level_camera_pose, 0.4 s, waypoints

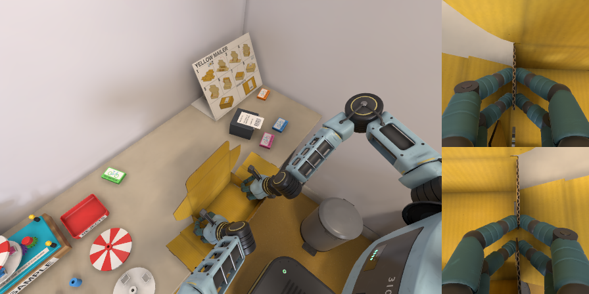R 123 767 372, -42 83 35, 64 0 77, 0, tips 18 -3 130, 19 10 131, -19 9 131, -19 -4 130. L -41 763 225, -50 78 38, 60 0 80, 0, tips 19 5 130, 19 -8 130, -19 -8 131, -19 5 131. Base. Camera 1595, 2 80 60, 100 -3 0
R531692343458583535564500577000t500500500i500500500m500500500r500500500 L490691306450578538560500580000t500500500i500500500m500500500r500500500 B500500500

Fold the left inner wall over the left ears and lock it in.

R530694342449575542564501577000t501521487i500468479m500470480r500530478 L490691306450578538561500580000t500480488i500530480m500532478r500469477
